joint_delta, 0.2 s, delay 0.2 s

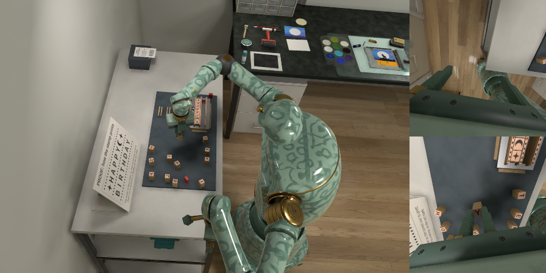R joints 118 37 -98 101 -114 105 -81, 528 -162 927, 1 1 -100, -93 -36 -2, 19. L joints 132 77 -88 136 165 -133 111, 349 307 1011, 0 -1 -100, 0 -100 1, 110. Torso joints 207. Base. Camera 397 752 2165, 1 -59 -80, -99 -11 7

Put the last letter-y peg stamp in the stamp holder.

R572681430670519483004481 L501500500501500499501500 B500500500
